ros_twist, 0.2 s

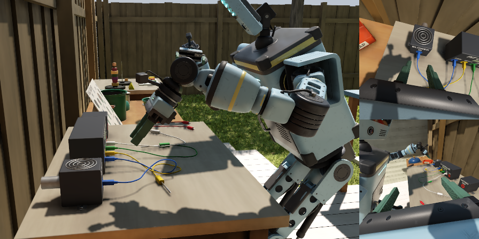R 355 -301 1138, 19 97 -18, 98 -17 14, 110. L 648 452 1009, 61 0 -79, 0 -100 -1, 40. Base. Camera 688 1341 1281, -17 -96 -25, -99 17 0

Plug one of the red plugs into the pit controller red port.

right_twist: {linear: {x: 0.050, y: 0.080, z: -0.052}, angular: {x: -0.29, y: -0.11, z: 0.37}}
right_gripper: {position: 0.110}
left_twist: {linear: {x: 0.000, y: 0.000, z: 0.000}, angular: {x: 0.00, y: 0.00, z: 0.00}}
left_gripper: {position: 0.040}
cmd_vel: {linear: {x: 0.000, y: 0.000}, angular: {z: 0.00}}
